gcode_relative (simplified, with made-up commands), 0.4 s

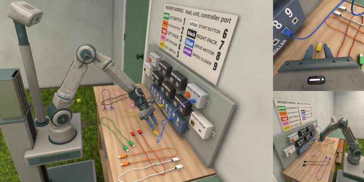R 591 -160 878, 43 -51 -74, -78 -63 -1, 36. Base. Camera 197 -908 1562, 29 83 -48, 95 -29 7

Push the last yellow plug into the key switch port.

G91 G1 X1.0 Y-1.0 Z-9.5 A-0.4 B0.6 C0.0 S35.9
